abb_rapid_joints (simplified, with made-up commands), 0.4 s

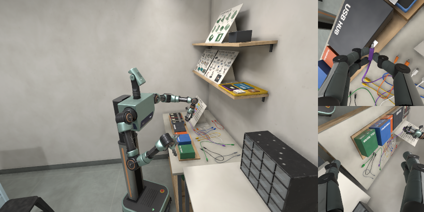R joints 16 18 121 77 -110 -53, 424 -115 1069, 0 76 -65, -9 64 76, 126, tips 0 -75 146, 12 74 147, -12 74 147. L joints -2 72 89 85 -105 -119, 343 529 962, -30 -22 -93, 43 84 -33, 4, tips 0 11 145, 12 -10 147, -12 -10 147. Torso joints 754. Base. Camera 786 -1125 1800, -40 84 -35, 91 40 -8
T_ROB_R: MoveAbsJ [16.0,18.1,120.8,77.1,-109.6,-52.6], v10, fine, tool0;
T_ROB_R: g_MoveTo 126.1;
T_ROB_R: Set_thumb [0.0,-74.9,145.6];
T_ROB_R: Set_index [11.5,73.7,146.7];
T_ROB_R: Set_middle [-11.5,73.7,146.7];
T_ROB_L: MoveAbsJ [-2.1,72.3,88.6,84.9,-105.0,-118.9], v10, fine, tool0;
T_ROB_L: g_MoveTo 3.7;
T_ROB_L: Set_thumb [0.0,10.8,145.0];
T_ROB_L: Set_index [11.5,-9.7,146.7];
T_ROB_L: Set_middle [-11.5,-10.3,146.6];
Set_torso [753.6];
Set_base [0.0,0.0,0.0];

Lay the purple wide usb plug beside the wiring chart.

T_ROB_L: MoveAbsJ [-2.1,67.6,82.4,72.7,-103.2,-142.5], v200, fine, tool0;
T_ROB_L: g_MoveTo 0.0;
T_ROB_L: Set_thumb [0.0,1.4,141.1];
T_ROB_L: Set_index [11.5,-2.4,143.8];
T_ROB_L: Set_middle [-11.5,-2.9,143.7];
